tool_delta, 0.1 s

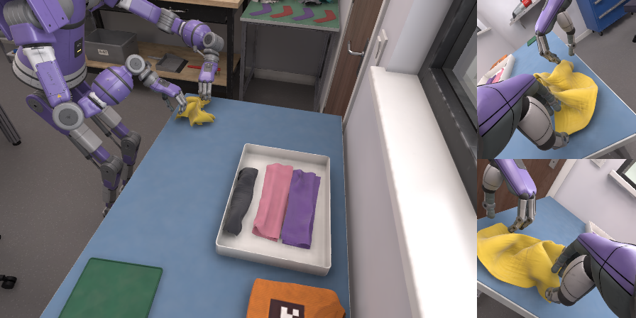R -227 707 1022, 15 99 -3, 97 -15 -18, 27, tips 15 27 124, 21 68 125, 4 69 125, -13 70 122. L -124 725 1157, -1 100 -7, 17 7 98, 38, tips 15 -20 124, 21 -73 125, 4 -74 125, -13 -74 122. Base. Camera 762, 2 69 72, 100 -3 0

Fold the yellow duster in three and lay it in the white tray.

R500498508500500500503t500498500i500501500m500500500r500500500 L499501505500500500501t500500500i500500500m500499500r500500500 B500500500
